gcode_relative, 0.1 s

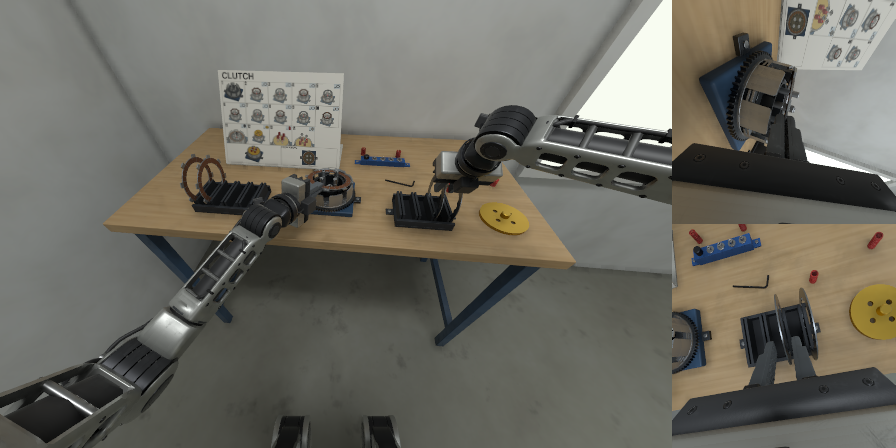R 550 -261 977, 51 -6 -86, -10 -99 1, 22. L 599 51 938, 85 -46 -24, 21 -11 97, 2. Base. Head 0 47. Camera 119 0 1310, 68 0 -73, 0 -100 0

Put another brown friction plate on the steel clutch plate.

T2 G91 G1 X0.0 Y0.0 Z0.0 A0.2 B0.1 C-0.1 S0.2
